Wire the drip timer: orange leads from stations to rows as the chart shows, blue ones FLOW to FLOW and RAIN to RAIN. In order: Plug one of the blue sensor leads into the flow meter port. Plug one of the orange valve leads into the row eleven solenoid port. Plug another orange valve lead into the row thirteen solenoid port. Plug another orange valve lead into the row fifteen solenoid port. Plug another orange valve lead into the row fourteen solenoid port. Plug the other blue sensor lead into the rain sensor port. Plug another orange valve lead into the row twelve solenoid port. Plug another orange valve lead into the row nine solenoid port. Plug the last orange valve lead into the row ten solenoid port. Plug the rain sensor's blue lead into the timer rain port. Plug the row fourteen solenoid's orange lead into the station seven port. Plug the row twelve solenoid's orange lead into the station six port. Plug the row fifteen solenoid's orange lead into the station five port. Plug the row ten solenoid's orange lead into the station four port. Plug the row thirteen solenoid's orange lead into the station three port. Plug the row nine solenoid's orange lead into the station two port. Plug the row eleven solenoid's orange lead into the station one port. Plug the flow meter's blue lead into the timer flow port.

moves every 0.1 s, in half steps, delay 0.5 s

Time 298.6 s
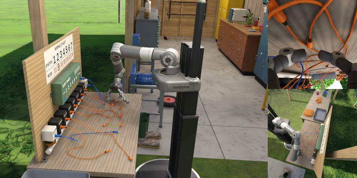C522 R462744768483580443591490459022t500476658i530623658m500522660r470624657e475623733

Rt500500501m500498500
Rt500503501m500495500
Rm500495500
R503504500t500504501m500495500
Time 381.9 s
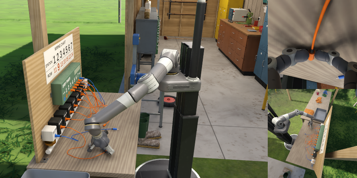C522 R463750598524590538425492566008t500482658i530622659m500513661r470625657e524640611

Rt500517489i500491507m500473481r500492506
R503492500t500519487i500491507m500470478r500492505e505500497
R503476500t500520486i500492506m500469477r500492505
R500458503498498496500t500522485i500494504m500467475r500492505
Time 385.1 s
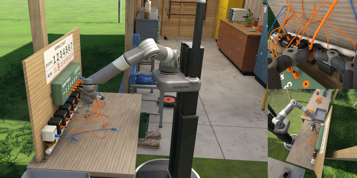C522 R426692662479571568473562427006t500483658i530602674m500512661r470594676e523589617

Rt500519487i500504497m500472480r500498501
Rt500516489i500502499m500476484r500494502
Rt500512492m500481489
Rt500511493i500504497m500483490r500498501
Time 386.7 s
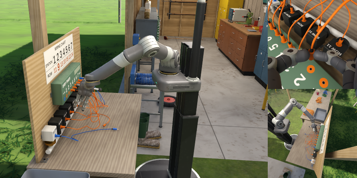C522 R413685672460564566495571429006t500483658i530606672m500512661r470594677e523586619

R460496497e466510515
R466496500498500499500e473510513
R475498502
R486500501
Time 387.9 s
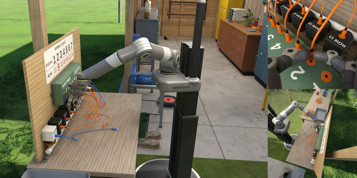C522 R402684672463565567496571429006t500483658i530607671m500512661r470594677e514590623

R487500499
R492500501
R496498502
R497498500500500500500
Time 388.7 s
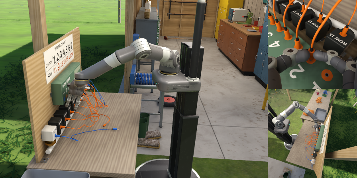C522 R400684672463565567496571429006t500483658i530607671m500512661r470594677e512591624

Rt500521485m500468476
Rt500522484m500467474
hold
hold
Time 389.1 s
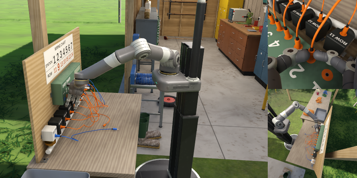C522 R400684672464565567496571429006t500483658i530604673m500512661r470594677e511592624

Rt500512493i500502499m500481489
R497500500t500499500i500501500m500499500
Rt500498500m500501500
Rt500497500m500503500
Rt500496500i500499501m500505500
R502498501t500497500i500501499m500505500r500502499
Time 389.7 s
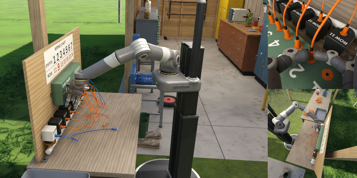C522 R399684672463565567496571429006t500483658i530603673m500512661r470594677e511592624

R504500501500500503500i500502499m500504500r500504498
R507500501500496506500m500503500r500505498
R513502501501492508500i500502499
R516502503501492508500t500501500i500509493m500500499r500514492
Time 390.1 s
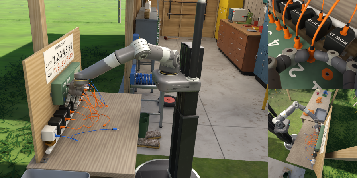C522 R399684672463565567497571429009t500481658i530603673m500513661r470594676e511592624

R513504506501494508500i500512491r500516490
R509506508500496506500i500509493r500516489
R506506505t500501500i500515488r500514490
Rr500510492
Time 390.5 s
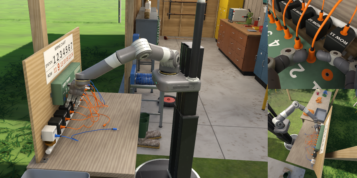C522 R400684672460564566496571430016t500479658i530606672m500518661r470599675e513591623

Rr500506495
Ri500505496r500502498
Rt500504500i500503497m500495500
Rt500505500
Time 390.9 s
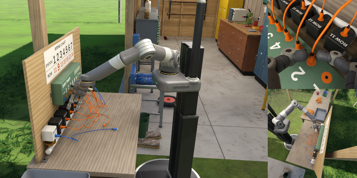C522 R402685673454561564496571429015t500480658i530612668m500518660r470615664e518591620

Rm500495500
Rt500504500m500495500
Rt500501500m500499500
Rt500505496i500497503m500490493r500501499
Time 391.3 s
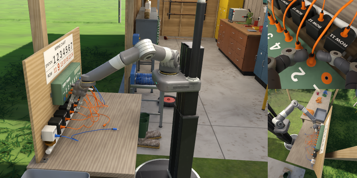C522 R402685673454561564496571430013t500481658i530623659m500517660r470621660e518591620

Rt500510492i500493506m500481487r500497502
Rt500515489i500493506m500475482r500494505
Rt500514491i500492506m500479487r500492506
R498500499t500517490i500492506m500476485r500494504
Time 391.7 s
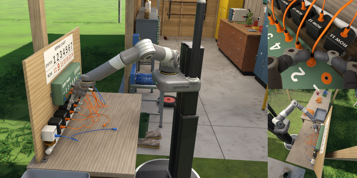C522 R402685673454561564496571430006t500484659i530624657m500513661r470622660e518591620

Rt500519488i500492506m500474482r500496503
R491498498t500521486i500492505m500471479r500499500
R484496497t500522484i500492505m500469476
R477494496i500493504m500469477r500501499
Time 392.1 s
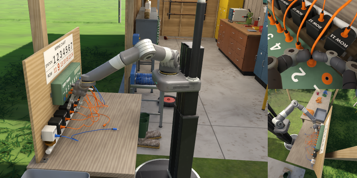C522 R402685673454561564496571430001t500485658i530617663m500509658r470613666e518591620

R471494496i500492504r500495503
R471496496r500493504
R469492497i500494503r500494503
R467492498i500494502r500496502
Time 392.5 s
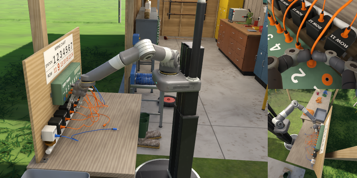C522 R402685674455561565495571430000t500486658i530607670m500508658r470607670e517592620

Rr500496502
hold
R467492498
R470492498t500522485i500501500m500470478
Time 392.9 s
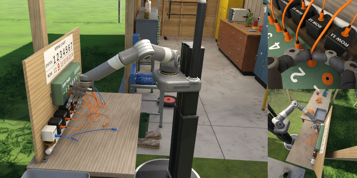C522 R401685673455562565495571430000t500486658i530600674m500508658r470603673e515592621

R483496498500498500500t500515489i500508497m500478485r500506497
R494500500t500501497i500521488m500497497r500516491
R497500500500500500500t500491501i500521487m500511502r500523484
Rt500490501i500520487m500514502r500519485
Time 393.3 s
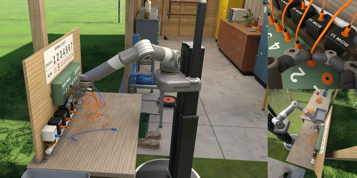C522 R401686673455562565495571430000t500486658i530594676m500508658r470598675e515592621

Rt500490501i500513490m500515503
Rt500496500m500509502r500510492
R503494497m500502501r500509492
R506488490m500499500r500505496
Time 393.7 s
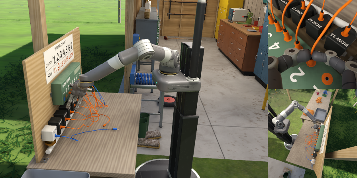C522 R401686673455562565495571430001t500485657i530608669m500509657r470609669e516592621

R509484484m500498500r500503497
R512482484r500501499
R520486489
R535490493
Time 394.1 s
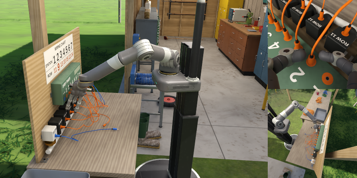C522 R400686673456562565495571430024t500476658i530624658m500523660r470621661e515592621

R555488495
R572486496
R582484497e570474481
R583484495
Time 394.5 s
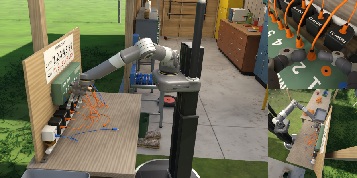C522 R403682670455562565495571430022t500476658i530624657m500522660r470624657e518590620

R583488495498500499500
R579494500495498496500
R562516508489494491500
R542538515482488484500
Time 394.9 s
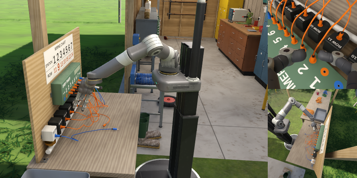C522 R418679669455562565495571429022t500476658i530624657m500521660r470625657e532583617

R527550521479482482500
R520552520476478482500
R520550517478476483500
R520548517479476484500
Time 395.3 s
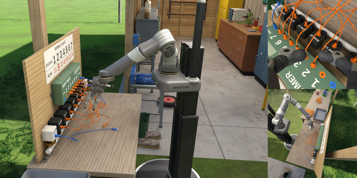C522 R435679668455566560500567426022t500476658i530624657m500521660r470625657e544574618

R520548517478474486500
R518548519479474487500
R517544520479474490500
R517542517479472490500
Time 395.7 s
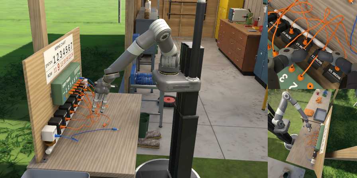C522 R440689672456578544517555419022t500476658i530624657m500521660r470625657e538565626

R515542516479472490500
R514544517480472493500e429500584
R516544519478472494500e431510580
R518544516477470493500e431516586
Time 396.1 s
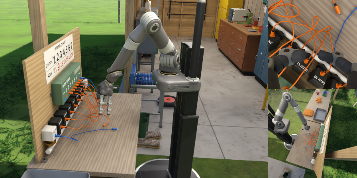C522 R444701676458588521540539417022t500476658i530624657m500521660r470625657e522556645

R517544517477472493500e431524589
R516544519477472493500
R514544517476472495500
R514544517474474496500
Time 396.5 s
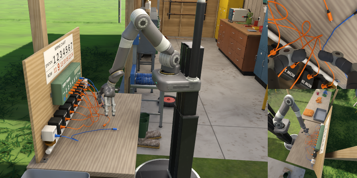C522 R447710678460592502557526422022t500476658i530624657m500521660r470625657e511554658

R514544517474476496500
R516544519474476496500
R514540517474478496500
R511534515477480496500
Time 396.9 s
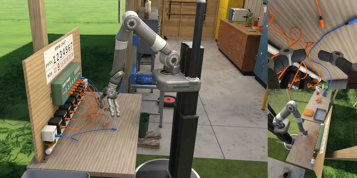C522 R451719681466592479574511433022t500476658i530624657m500521660r470625657e497559675

R509526511481486497500
R505518507487492497500
R502510504494496498500
hold
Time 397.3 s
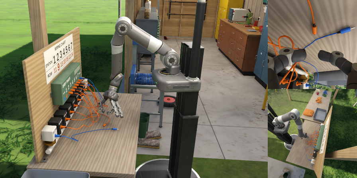C522 R454728683475586456585498447022t500476658i530624657m500521660r470625657e485570692

hold
hold
R498512493
R496526486
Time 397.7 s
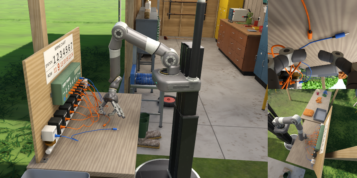C522 R456733685482580444589489456022t500476658i530624657m500521660r470625657e478581703

R493540481
R490548478
R493548481
R495544488500500503500
R500536494
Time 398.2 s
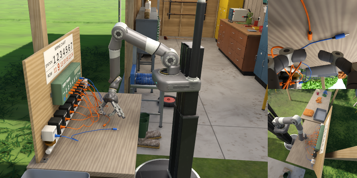C522 R456735684482580444589489456022t500476658i530624657m500521660r470625657e477583703

R498528499500500500500
R500514500
R500504500
hold
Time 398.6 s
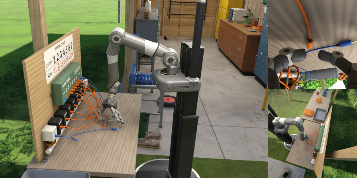C522 R454744680482581444589489456022t500476658i530624657m500521660r470625657e474591702

hold
Rt500504501m500495500
hold
Rm500495500
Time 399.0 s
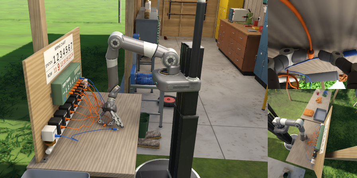C522 R454749679481580443589490456022t500477657i530624657m500521660r470625657e472596702

Rt500504500m500495500
Rm500495500
Rt500503500m500495500
Rt500504500m500498500
Rt500502499i500499501m500495497r500499501
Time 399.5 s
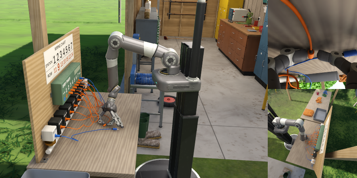C522 R454749679481580444589490456015t500479658i530624657m500517660r470625657e472596702

Rt500502499i500497503m500494497r500497502
Rt500502498i500496504r500497503
R506494500t500503499i500495504m500493497r500496503
R514480499t500504498i500495504m500493496r500495504
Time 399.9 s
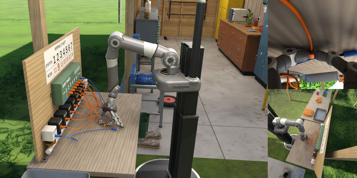C522 R454750679481580444589490456008t500482658i530624657m500513660r470625657e472596702

R524462497i500495504m500492496r500498502
R530448496502502501500t500505497i500495504m500491495r500502499
R522440496507506501500t500506497i500493505r500502498
R504434490516512503500i500494504m500490495r500499501
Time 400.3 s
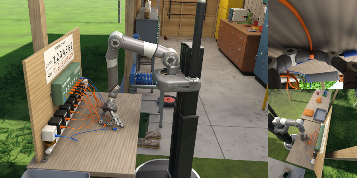C522 R454750679481580444589490456007t500482658i530623658m500512660r470622659e472596702

R488430484522518506500t500507497i500495504m500489494r500496503
R478432483524522505500t500507496i500496503m500488493r500495503
R472434484526524504500t500508496i500497502m500487493r500498501
R469436484526526504500i500500499r500498501
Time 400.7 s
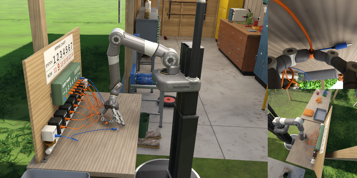C522 R458742679481581444589490455007t500482658i530617664m500512660r470617664e475589702

R470438482524528505500t500509495i500501499m500486492r500497502
R469440481523528507500m500485491r500497502
R469444481523530507500t500510495m500484491
R468450482520528507500m500484490
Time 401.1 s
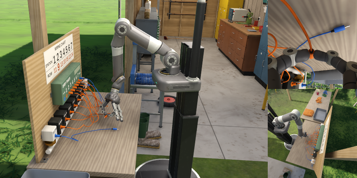C522 R456726676470588462581502442006t500482658i530610669m500512660r470613667e489566686

R469456484519526509500t500511494m500483489
R469458484518526507500
R470460482518524507500t500511493i500499501m500481488r500498501
R469464484518524510500
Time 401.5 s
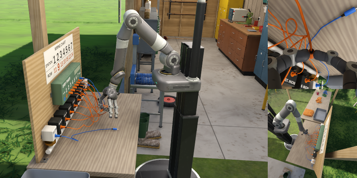C522 R450714674462591482570515430006t500483658i530610668m500512661r470611668e500556674

R466466484519526511500t500512493i500498501m500480487r500498501
R463464481519526514500
R462466480521526516500t500513492i500498501m500479486r500499501
R460468479522526517500
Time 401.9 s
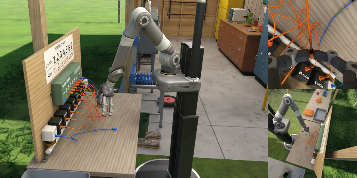C522 R443704671456590503553528420006t500483658i530610668m500512661r470610668e514552658

R459470477523526520500t500514492i500498501m500477485r500498501
R456474478523524522500
R456480478526520522500t500515491i500498501m500476484r500498501
R453486481524516521500
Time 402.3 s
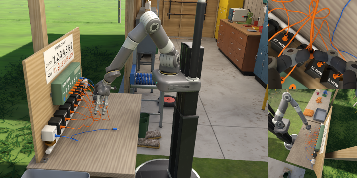C522 R437696668452585523535542416006t500483658i530608669m500512661r470608669e527557639

R446492485520512517500t500516490i500498501m500475482r500498501
R447496491514508512500i500497502m500474482r500497502
R455498500508504507500t500515490i500494503m500475482r500494503
R469498502t500512493i500491504m500480487r500491504e484526497
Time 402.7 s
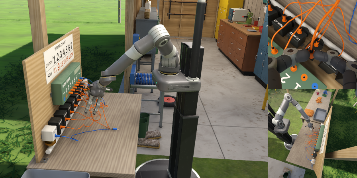C522 R427688663448571547510560421006t500483658i530606671m500512661r470606671e539580615

Rt500510494i500492504m500482489r500492504e494514498
R497500500
R500500500
hold
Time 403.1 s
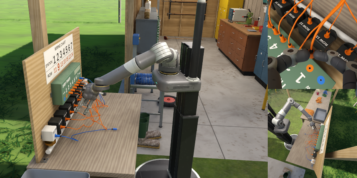C522 R416687660446558560496570429006t500483658i530603672m500512661r470603672e537596609

hold
hold
R498498499
R487496497
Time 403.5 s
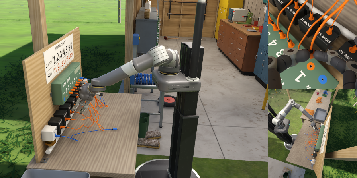C522 R413686661445558561496570429006t500483658i530595676m500512661r470595676e536597609

R474492493501500498500
R467490492
R463490494501500498500
R466494497
